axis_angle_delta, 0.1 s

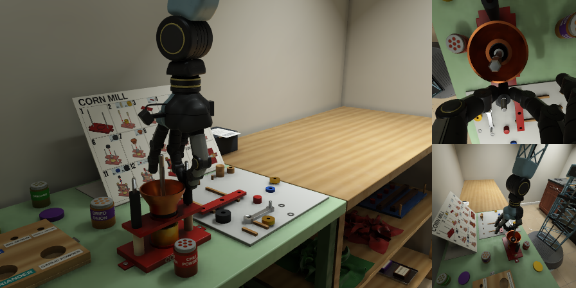R 671 -140 139, 2 0 -100, 85 -53 2, 13, tips 0 -20 175, 30 95 176, 0 16 177, -30 95 176. Camera 320 546 431, 37 -89 -28, -92 -38 -1

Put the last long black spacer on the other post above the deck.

position: 0.0 0.0 -0.5; rotation: -0.23 -0.96 0.13 0.2; gripper: 0.0; thumb: 0.0 1.2 -0.4; index: 0.0 0.0 0.0; middle: 0.0 -1.9 -0.8; ring: 0.0 0.0 0.0
